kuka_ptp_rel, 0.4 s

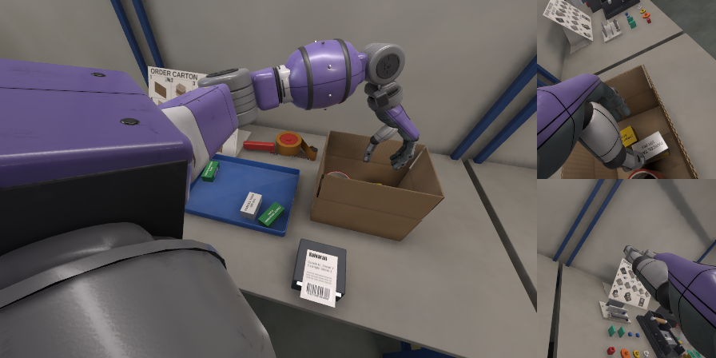R joints 37 100 -39 120 32 -15 65, 468 -370 331, 49 8 -87, 85 14 50, 30, tips 55 104 74, 26 144 97, 4 153 102, -18 147 95. L joints 80 44 -63 81 88 -72 -14, 527 177 244, -18 1 -98, -67 73 13, 57, tips 15 -11 124, 21 -82 126, 4 -82 125, -13 -82 121. Torso joints 526. Base. Head 51 48. Camera 70 60 601, 42 52 -75, 77 -63 0

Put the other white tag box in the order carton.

R: PTP_REL {A1 -0.18, A2 -0.06, A3 0.14, A4 -0.17, A5 0.16, A6 0.11, A7 -0.18}
R: GRIP(29.4)
L: PTP_REL {A1 -3.70, A2 17.80, A3 5.46, A4 18.96, A5 4.82, A6 0.04, A7 -1.94}
L: GRIP(56.7)
